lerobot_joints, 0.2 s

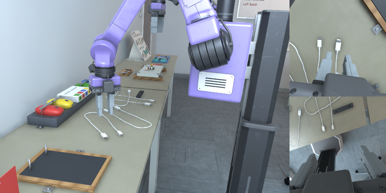R joints 151 61 65 120 -5 -129 103, 356 -232 350, 0 0 -100, 0 -100 0, 94. L joints 158 -12 -5 130 34 -36 121, 390 251 101, 0 0 -100, 72 69 0, 27. Torso joints 664. Base. Camera 22 977 413, 29 -91 -30, -95 -31 4
{"right_j1.pos": 151.5, "right_j2.pos": 61.5, "right_j3.pos": 65.0, "right_j4.pos": 119.9, "right_j5.pos": -4.9, "right_j6.pos": -128.9, "right_j7.pos": 102.8, "right_grip.pos": 100, "left_j1.pos": 158.0, "left_j2.pos": -11.6, "left_j3.pos": -4.8, "left_j4.pos": 129.9, "left_j5.pos": 34.2, "left_j6.pos": -36.2, "left_j7.pos": 121.2, "left_grip.pos": 29, "t1.pos": 664.4, "forward.pos": 0.0, "left.pos": 0.0, "turn_left.pos": 0.0}

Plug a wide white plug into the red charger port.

{"right_j1.pos": 151.5, "right_j2.pos": 61.5, "right_j3.pos": 65.0, "right_j4.pos": 119.9, "right_j5.pos": -4.9, "right_j6.pos": -128.9, "right_j7.pos": 102.8, "right_grip.pos": 100, "left_j1.pos": 155.3, "left_j2.pos": -11.4, "left_j3.pos": -5.1, "left_j4.pos": 130.3, "left_j5.pos": 35.1, "left_j6.pos": -32.8, "left_j7.pos": 121.6, "left_grip.pos": 29, "t1.pos": 664.5, "forward.pos": 0.0, "left.pos": 0.0, "turn_left.pos": 0.0}
